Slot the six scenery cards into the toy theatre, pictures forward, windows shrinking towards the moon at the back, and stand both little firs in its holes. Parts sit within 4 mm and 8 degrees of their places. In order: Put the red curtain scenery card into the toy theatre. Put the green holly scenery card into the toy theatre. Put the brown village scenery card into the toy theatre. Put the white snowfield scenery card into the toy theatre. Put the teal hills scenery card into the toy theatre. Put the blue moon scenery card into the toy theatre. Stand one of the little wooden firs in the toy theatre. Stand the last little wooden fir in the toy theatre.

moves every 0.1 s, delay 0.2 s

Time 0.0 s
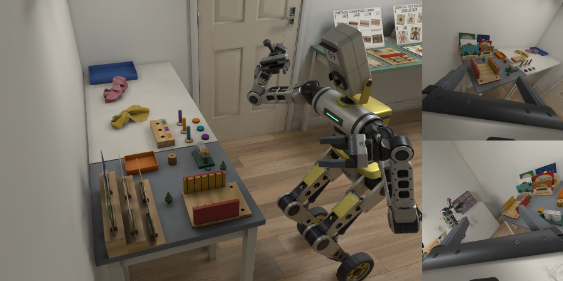C534 R561645588468510406411531533110e561706664 L583657470407523527528499596110e656713453

hold
R500498500 L500499500
R500494500e500495500 L500495500e500495500
R500489500e500489500 L500489500e500489500
R500484500e500484500 L500483500e500483500
R500480500e500479501 L500479500e500479499
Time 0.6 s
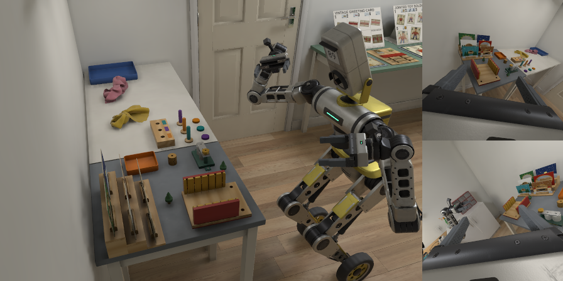C534 R561643588468510406411531533110e561705664 L583656469407523527528499596110e656712453

R500475500e499474502 L500475500e500475498
R500477500e499476501 L500477500e500477499
R500478500e500478500 L500478500e500478499
R500479500e500479500 L500479500e500479500
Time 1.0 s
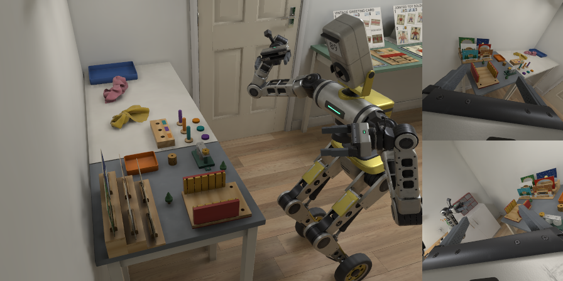C534 R561634588468510406411531533110e561696664 L583646470407523527528499596110e656703452

R500479500e500479500 L500479500e500479500
R500481500e500481499 L500481500e500481501
R500480500e500481499 L500480500e500480501
R500479500e500479500 L500479500e500479500
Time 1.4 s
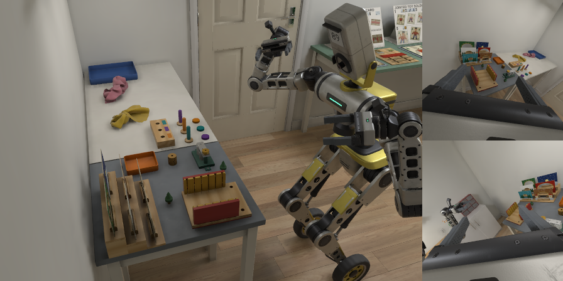C534 R560625588468510406411531533110e561686664 L583637470407523527528499596110e656694452

R500480500e500480500 L500480500e500480500
R500480500e500480500 L500480500e500480500
R500479500e500479500 L500479500e500479500
R500479500e500479500 L500479500e500479500
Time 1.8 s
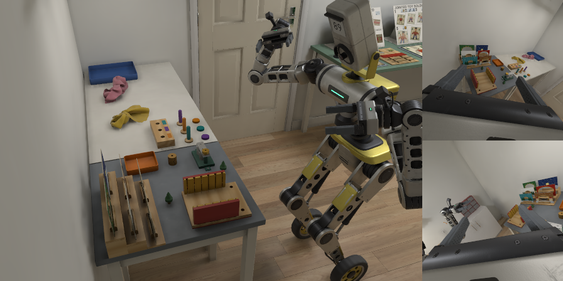C534 R560616588468510406411531533110e560677664 L582628470407523527528499596110e656685452

R500480500e500480500 L500480500e500480500
R500481500e500481500 L500481500e500481500
R500482500e500482500 L500481500e500482500
R500481500e500481500 L500481500e500482500
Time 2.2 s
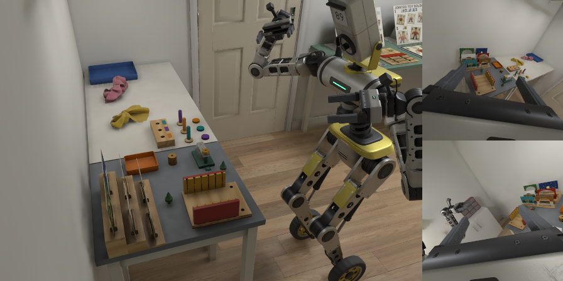C534 R560607588468510406411531533110e560668664 L583619470407523527528499596110e656676452

R500481500e500481500 L500481500e500481500
R500481500e500482500 L500482500e500482501
R500483500e501484499 L500483500e500484502
R500487500e502488497 L500487500e500487503
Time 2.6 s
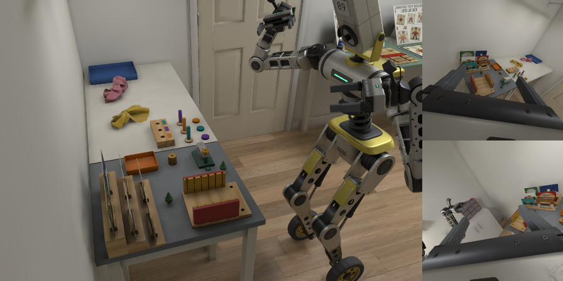C534 R560599588468510406411531533110e560660664 L583611470407523527528499596110e656668452

R500493500 L500492500e500492502
hold
hold
R500499500
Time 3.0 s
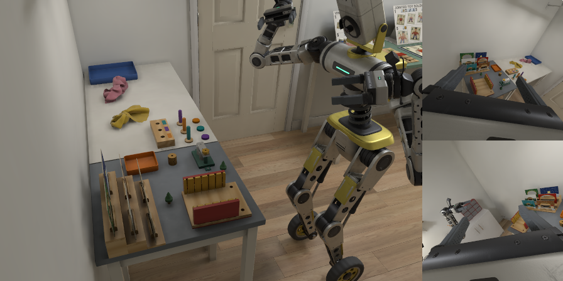C534 R561594589468510406411531533110e561655663 L583607470407523527528499596110e656663453

hold
L500500500
B502500497
B510500486
B522499470
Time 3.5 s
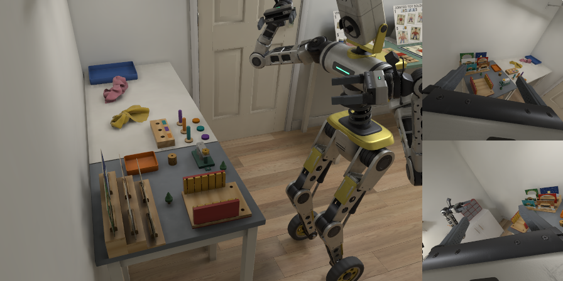C534 R561594589468510406411531533110e561655664 L583607470407523527528499596110e656663453

L497501500 B534499453
L496501501 B543498441
R499500501 B548497435
B547497435
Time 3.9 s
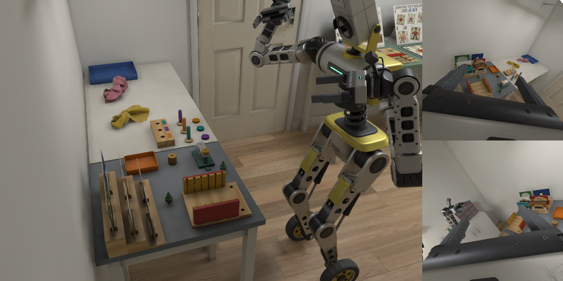C534 R554594593461510409414531540110e561655668 L567606473409523535535499594110e638663450

B542498441
B534498452
B523499467
B510500485
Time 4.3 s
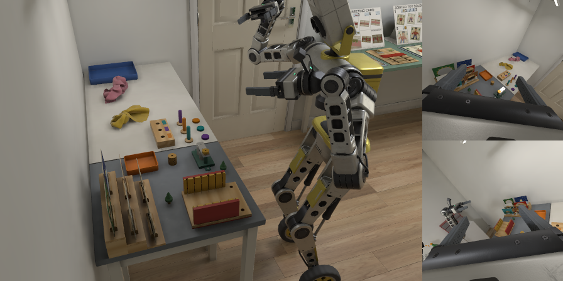C534 R540594606444510418423531556110e560655678 L528607485417523551553499585110e595662449

R502499498 L503499498 B503500502
R502499498 B503500516
B508500526
B512500535
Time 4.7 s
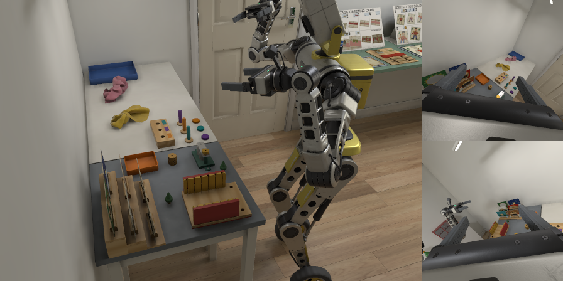C534 R536594610440510421426531560110e560655681 L518607490420523556557499582110e582662451

R499500499 L500500500 B516501545
B519501554
B522501561
R499500499 L499501499 B524501568
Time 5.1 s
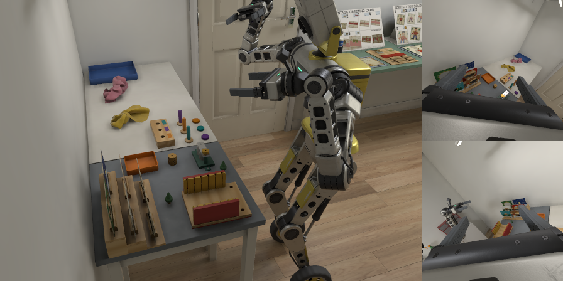C534 R527594601448510415421531552110e545655674 L522606480415523548549499587110e590663447

L500500499 B525502573
B526502577
B527502579
B528502580
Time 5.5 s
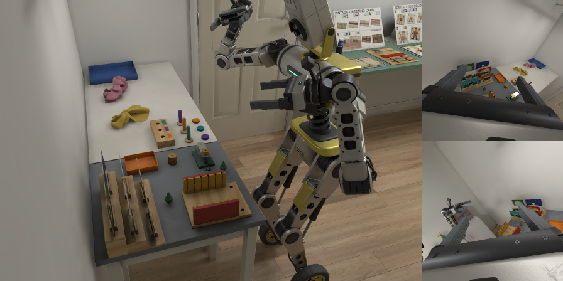C534 R513594580466510407412531535110e515655655 L532607461407523530530499595110e605663442

B527502580
B526502578
B525502574
B524502568
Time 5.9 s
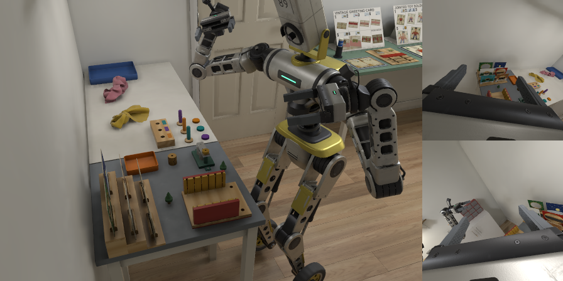C534 R502594553489510401406531513110e486655626 L549607441403523507507499600110e624663441

B521501562
B518501555
L500500501 B515501546
R500500501 B513500537
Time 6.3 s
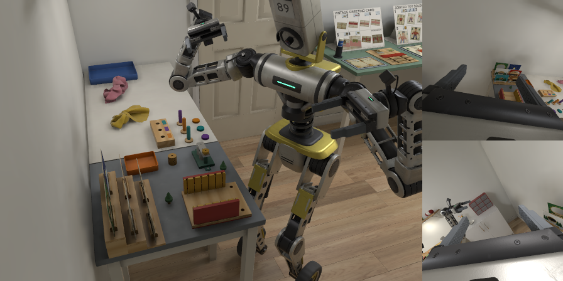C534 R498594527510510401405531494110e467655596 L567607428404523487486499599110e640663443

B509500526
B505500516
R500500502 L499499501
hold
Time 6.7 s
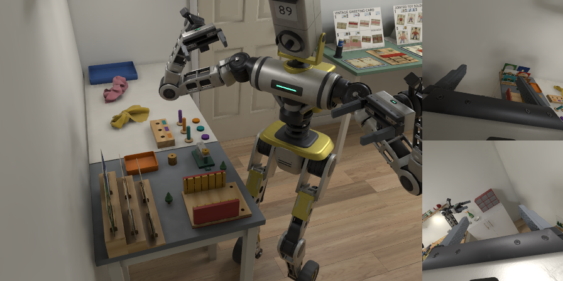C534 R498594513521510403407531483110e459655578 L578607422406523475474499597110e649663446

hold
hold
hold
R492510498503499502495
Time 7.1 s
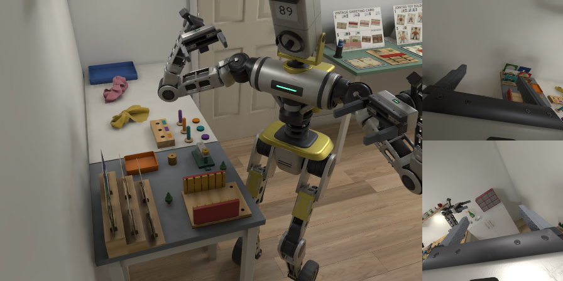C534 R498594512522510403407531482110e459655576 L579606422406523475474499596110e650662446

R482521496506498503486
R473531494510497505500
R469538493512497506492
R466541493512496507500
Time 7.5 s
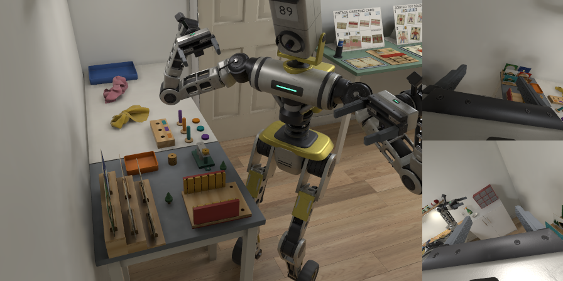C534 R493600511524516404406529482096e460659576 L579606422406523475474499596110e650662446

R465541493513496507491
R465541493513497507500e505509505
R466542493513497507492
R465542493513497507500
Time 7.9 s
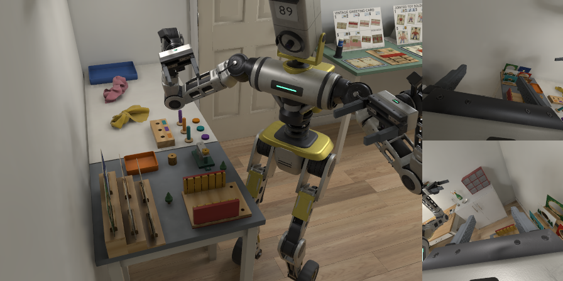C534 R478618508527536411405523481079e464666579 L579606422406523475474499596110e650662446

R465541493513496507491e499492518
R465540494513496507500e497489517
R464540495513497507492
R464540494512497507500
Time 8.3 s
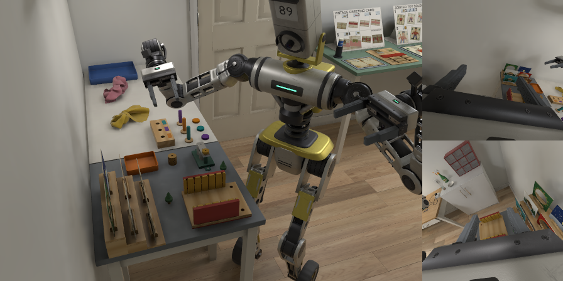C534 R463636505527555421404517479062e465666583 L579606422406523474473499596110e650662446

R464540493512497507491
R465540494513497507500e493486498
R465540494513497507491e493486494
R463540495512497507500
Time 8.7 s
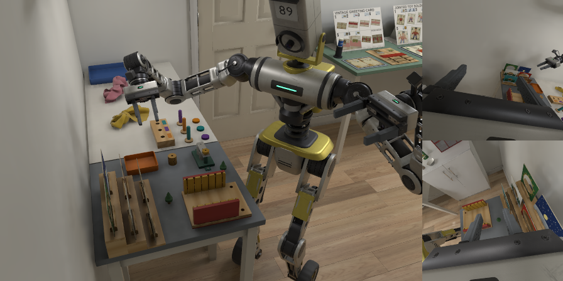C534 R448653502525571434404512476045e463663584 L579606422406523474473499596110e650662446

R464540494512496507492
R465538494512497507500
R467535494512497507496
R473531495510498506500
